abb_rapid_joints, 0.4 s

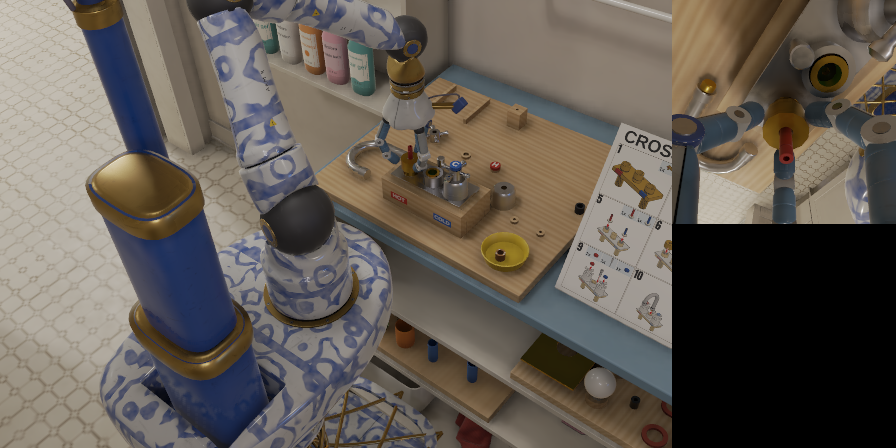R joints -75 34 -83 128 41 56 143, 392 40 858, -1 -1 -100, -100 -8 1, 38, tips 0 -26 147, 23 14 146, -25 14 146. Torso joints 433. Base. Camera -485 -652 1799, 49 52 -70, 65 -76 -10
MoveAbsJ [-75.4,33.8,-82.9,127.8,41.3,55.6,142.9], vmax, fine, tool0;
g_MoveTo 37.5;
Set_thumb [0.0,-25.6,146.6];
Set_index [22.5,13.5,146.4];
Set_middle [-24.5,14.4,146.0];
Set_torso [432.6];
Set_base [0.0,0.0,0.0];

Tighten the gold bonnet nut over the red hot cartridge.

MoveAbsJ [-75.3,30.7,-81.4,128.1,38.0,53.7,134.0], vmax, fine, tool0;
g_MoveTo 41.3;
Set_thumb [0.0,-28.0,146.6];
Set_index [25.0,14.8,146.4];
Set_middle [-24.4,14.4,147.0];
Set_base [0.1,-0.1,0.0];
